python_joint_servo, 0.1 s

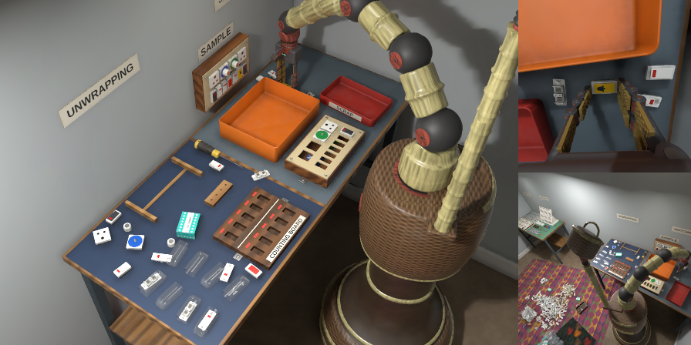R joints 43 44 25 63 0 48 72, 555 -490 37, 0 0 -100, 90 -43 0, 47. Torso joints 253. Base. Camera 248 1228 1474, 16 -64 -75, -97 -24 0
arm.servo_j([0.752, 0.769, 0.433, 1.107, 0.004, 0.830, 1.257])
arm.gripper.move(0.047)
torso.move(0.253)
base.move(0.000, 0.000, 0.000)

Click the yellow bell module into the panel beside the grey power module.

arm.servo_j([0.753, 0.765, 0.431, 1.108, 0.004, 0.835, 1.258])
arm.gripper.move(0.038)
